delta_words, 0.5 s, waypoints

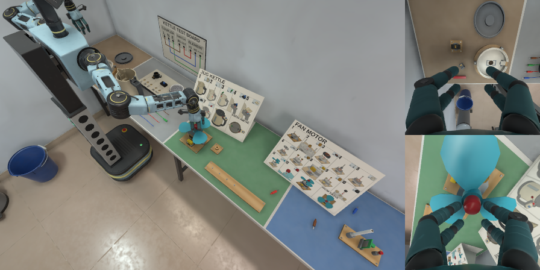R 3 877 647, 20 98 -3, 19 -1 98, 37, tips 19 -26 131, 19 27 131, -19 24 131, -19 -24 130. L -809 748 1368, 8 100 2, 76 -5 -64, 46, tips 19 31 131, 19 -31 131, -19 -31 131, -19 31 131. Base. Camera 1020, 2 83 56, 100 -2 0

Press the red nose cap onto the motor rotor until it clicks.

R up 22 near 1 close 1t500500500i500500500m500501500r500499500 L right 0 open 1t500500500i500500500m500500500r500500500 B500500500
